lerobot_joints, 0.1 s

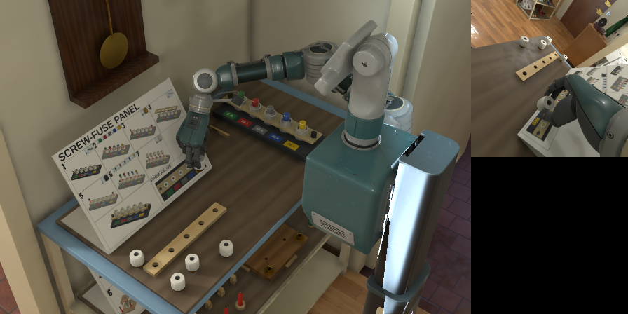R joints 80 34 -91 79 119 -68 -72, 542 -38 109, -1 0 -100, -31 95 0, 27, tips 15 26 124, 24 68 125, 6 68 125, -10 43 56, -22 42 51. Torso joints 679. Base. Camera -354 931 1309, 46 -58 -67, -79 -62 0
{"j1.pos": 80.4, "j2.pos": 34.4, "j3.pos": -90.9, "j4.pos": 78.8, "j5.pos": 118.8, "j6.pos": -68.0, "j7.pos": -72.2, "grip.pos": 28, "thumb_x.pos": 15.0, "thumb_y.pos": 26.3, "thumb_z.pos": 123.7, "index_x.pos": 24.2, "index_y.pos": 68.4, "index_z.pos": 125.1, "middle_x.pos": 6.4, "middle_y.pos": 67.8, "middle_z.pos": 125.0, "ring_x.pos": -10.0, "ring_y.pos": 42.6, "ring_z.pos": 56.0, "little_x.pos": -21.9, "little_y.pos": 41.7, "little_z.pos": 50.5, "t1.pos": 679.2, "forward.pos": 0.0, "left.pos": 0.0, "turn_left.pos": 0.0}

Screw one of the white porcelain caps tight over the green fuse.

{"j1.pos": 81.4, "j2.pos": 41.8, "j3.pos": -90.6, "j4.pos": 80.4, "j5.pos": 119.6, "j6.pos": -66.5, "j7.pos": -69.4, "grip.pos": 13, "thumb_x.pos": 16.3, "thumb_y.pos": 43.5, "thumb_z.pos": 118.6, "index_x.pos": 23.0, "index_y.pos": 58.6, "index_z.pos": 123.0, "middle_x.pos": 6.2, "middle_y.pos": 59.8, "middle_z.pos": 122.4, "ring_x.pos": -10.3, "ring_y.pos": 42.0, "ring_z.pos": 56.4, "little_x.pos": -21.4, "little_y.pos": 41.3, "little_z.pos": 50.7, "t1.pos": 676.9, "forward.pos": 0.0, "left.pos": 0.0, "turn_left.pos": 0.0}
